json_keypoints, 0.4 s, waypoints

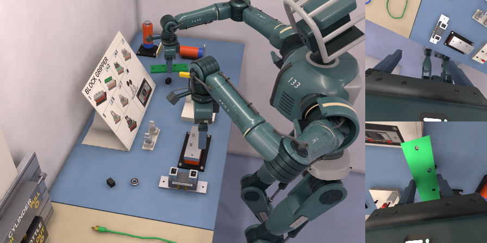R 516 -419 106, 0 -1 -100, 9 -100 1, 49. L 418 232 341, 0 0 -100, 0 -100 0, 110. Base. Camera 498 1096 1161, -2 -74 -67, -100 2 2
{"right": {"points": [515.6, -418.7, 226.2, 512.7, -384.8, 106.0, 519.0, -454.0, 106.4]}, "left": {"points": [418.6, 232.0, 461.2, 418.5, 166.9, 341.2, 418.4, 296.9, 341.1]}, "base": [0.0, 0.0, 0.000]}

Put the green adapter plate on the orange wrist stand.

{"right": {"points": [537.0, -257.6, 242.9, 521.8, -232.9, 122.7, 553.3, -283.5, 123.1]}, "left": {"points": [418.5, 232.3, 461.1, 418.4, 167.2, 341.2, 418.3, 297.2, 341.0]}, "base": [-0.2, 0.1, 0.000]}
